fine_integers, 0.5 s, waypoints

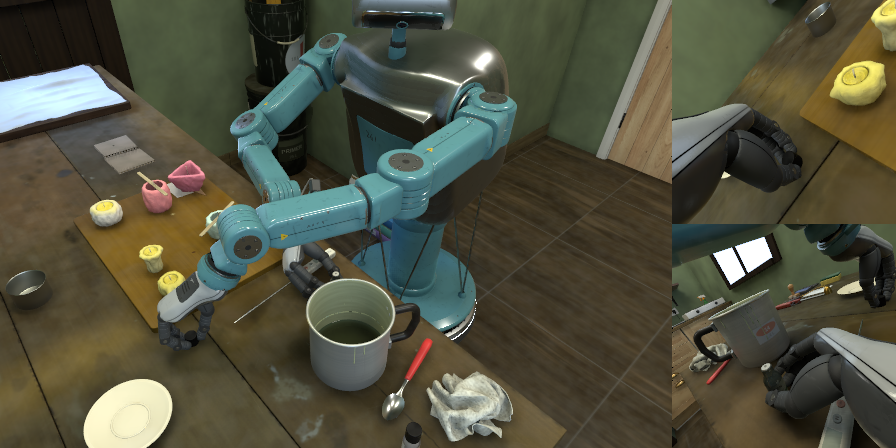R 557 244 20, -31 85 -42, 94 34 0, 16, tips 16 31 124, 24 62 125, 6 62 125. L 811 181 17, 0 0 -100, -97 25 0, 11, tips 16 -34 124, 24 -61 125, 7 -59 125. Camera 962 714 656, -51 -59 -62, -76 65 1
55709,24351,1970,-12061,-17116,-7652,1619,1561,3097,12407,2380,6250,12512,599,6182,12504,81055,18105,1699,19180,-24850,-5,1095,1564,-3402,12386,2448,-6133,12521,672,-5862,12536

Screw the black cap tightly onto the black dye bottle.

55702,24367,1965,-12059,-17114,-7651,151,1836,6056,11175,2149,4775,11999,534,4752,11851,79719,18556,7138,21879,-22534,12,0,1650,-4352,12106,2232,-5526,12319,563,-5260,12235
